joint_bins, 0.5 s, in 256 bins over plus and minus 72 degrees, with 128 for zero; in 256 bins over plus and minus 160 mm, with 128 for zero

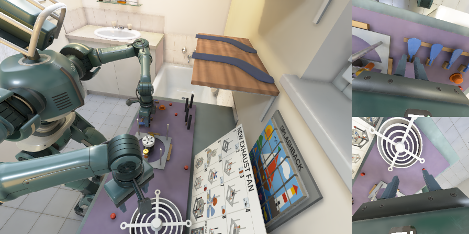R joints 118 52 -112 82 -73 93 62, 510 -344 182, -1 0 -100, -58 -82 0, 63. L joints 101 31 -109 108 -85 74 -106, 420 99 43, 0 0 -100, 0 100 0, 21. Torso joints 328. Base. Camera 622 -532 675, -6 75 -66, 99 15 7

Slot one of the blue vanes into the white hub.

128 128 128 128 128 128 128 146 128 128 128 128 128 128 128 0 128 128 128 128
